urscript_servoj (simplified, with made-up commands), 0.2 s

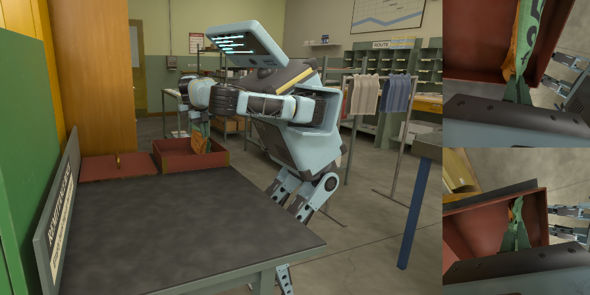R joints 125 64 -86 128 -75 99 -25, 372 -275 142, -14 0 -99, -99 0 14, 7. L joints 127 0 -89 96 105 -90 6, 367 -84 140, -14 1 -99, -99 0 14, 5. Torso joints 367. Base. Camera 750 1120 468, -34 -89 -29, -94 35 1
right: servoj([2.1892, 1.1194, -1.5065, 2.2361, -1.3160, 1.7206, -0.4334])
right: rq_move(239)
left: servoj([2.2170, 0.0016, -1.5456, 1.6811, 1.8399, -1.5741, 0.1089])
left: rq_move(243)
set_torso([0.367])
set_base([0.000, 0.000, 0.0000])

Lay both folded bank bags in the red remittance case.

right: servoj([2.1196, 1.0715, -1.5492, 2.1347, -1.4279, 1.6595, -0.5026])
right: rq_move(243)
left: servoj([2.1646, 0.0038, -1.6014, 1.5972, 1.7663, -1.5382, 0.0136])
left: rq_move(255)
set_torso([0.366])
set_base([0.000, 0.000, 0.0001])
